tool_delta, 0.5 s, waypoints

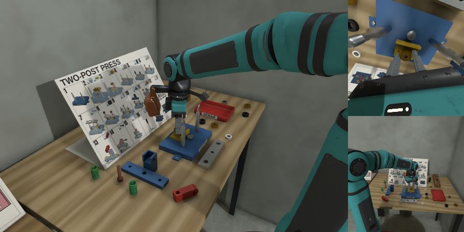R 21 478 730, 0 100 0, -3 0 -100, 33. Camera 530, 1 51 86, 100 -1 0

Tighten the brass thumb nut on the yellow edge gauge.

R500500500500500374486
